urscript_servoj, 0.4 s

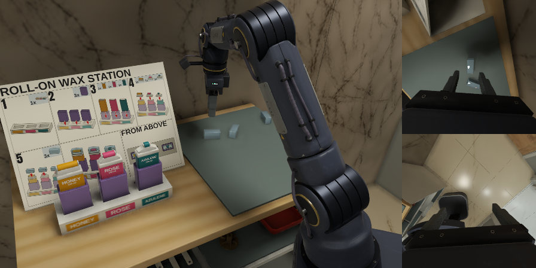R joints -6 10 -4 78 -19 92 2, 434 -296 256, 0 0 -100, 0 -100 0, 110. L joints 43 18 9 79 -21 73 78, 394 531 118, -1 2 -100, 95 31 0, 46. Torso joints 462. Base. Camera -472 318 595, 81 23 -54, 29 -96 3
servoj([-0.1117, 0.1829, -0.0620, 1.3652, -0.3386, 1.6100, 0.0401]) # right
rq_move(0) # right
servoj([0.7464, 0.3088, 0.1639, 1.3721, -0.3699, 1.2760, 1.3690]) # left
rq_move(147) # left
set_torso([0.462])
set_base([0.000, 0.000, 0.0000])

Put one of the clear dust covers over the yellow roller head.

servoj([0.7524, 0.3835, 0.1328, 1.4406, -0.3588, 1.1271, 1.4490]) # left
set_base([0.000, 0.000, -0.0005])
